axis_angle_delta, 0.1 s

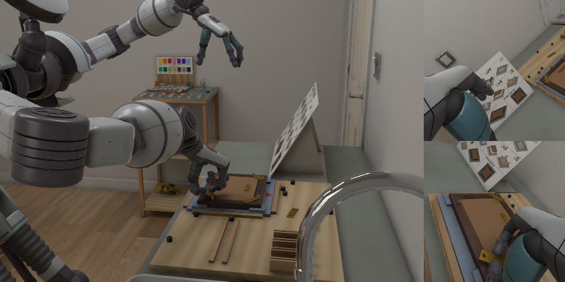R 606 26 57, -8 4 -100, 76 65 -3, 3, tips 24 41 134, 27 72 136, 9 56 79. L 553 474 371, 0 0 -100, -97 25 0, 119, tips 21 14 152, 30 -130 154, 6 -130 154. Base. Camera 855 -1153 574, -19 94 -29, 98 19 -2

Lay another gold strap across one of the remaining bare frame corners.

right position: 0.0 0.0 -0.3; rotation: 0.39 0.45 -0.81 1.9; gripper: 0.0; thumb: 0.1 0.8 -0.4; index: 0.1 -0.7 -0.3; middle: 0.0 0.0 0.0
left position: 0.0 0.1 0.0; thumb: 0.0 0.0 0.0; index: 0.0 0.0 0.0; middle: 0.0 0.0 0.0
base: 0.0 0.0 0.0
